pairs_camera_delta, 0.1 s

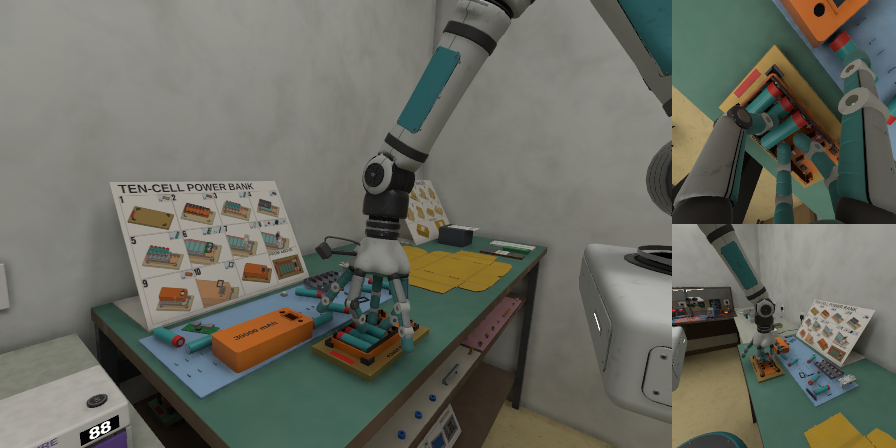R 63 171 573, -11 99 3, 72 5 69, 27, tips 0 -24 146, 98 -32 141, 12 15 146, -12 16 146, -93 -30 143. Base. Camera 305, 3 -99 -16

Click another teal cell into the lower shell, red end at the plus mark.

position x=+0 y=-2 z=+0 rotation rx=+0.0 ry=+0.0 rz=-0.1 grip=+2 thumb thumb_x=+0 thumb_y=-4 thumb_z=+2 index index_x=+0 index_y=+0 index_z=+0 middle middle_x=-1 middle_y=+0 middle_z=+0 ring ring_x=+0 ring_y=+0 ring_z=+1 little little_x=+0 little_y=+0 little_z=+0 | base forward=+0 left=+0 turn_left=+0.0
